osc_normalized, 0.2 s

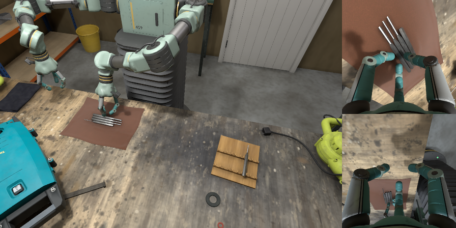R 429 -364 112, 0 0 -100, -88 48 0, 48, tips 0 -32 147, 28 16 146, -28 16 146. L 460 -97 34, 41 1 -91, 91 2 41, 24, tips 0 21 146, 17 -10 146, -17 -10 146. Base. Camera 1035 388 787, -64 -18 -74, -28 96 1

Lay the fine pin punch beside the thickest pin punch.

[0.000, 0.000, 0.000, 0.000, 0.000, 0.000, 0.31, 0.000, 0.000, 0.000, 0.000, 0.000, 0.000, 0.000, 0.000, 0.000, 0.026, 0.260, 0.095, -0.004, 0.013, 0.081, 0.61, 0.000, 0.000, 0.000, 0.000, 0.000, 0.000, 0.000, 0.000, 0.000, 0.000, 0.000, 0.000]
